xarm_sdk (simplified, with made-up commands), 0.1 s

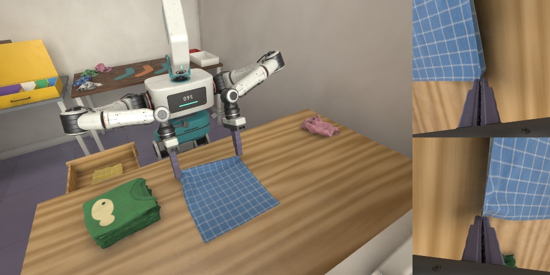R 426 -184 844, 39 -3 -92, 92 -3 39, 2. L 437 111 846, 39 -3 -92, -92 3 -39, 2. Base. Camera 1015 -308 1450, -74 33 -59, 45 89 -6
right.set_servo_cartesian([426.4, -183.7, 844.4, 156.9, 0.9, 87.7])
right.set_gripper_position(12)
left.set_servo_cartesian([437.3, 110.7, 845.8, -157.0, -1.0, -92.5])
left.set_gripper_position(11)
base.move(0.0, 0.0, 0.0)

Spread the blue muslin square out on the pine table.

right.set_servo_cartesian([406.5, -183.5, 826.7, 158.9, 0.3, 87.7])
right.set_gripper_position(0)
left.set_servo_cartesian([416.0, 111.1, 828.8, -158.8, -0.2, -92.5])
left.set_gripper_position(0)
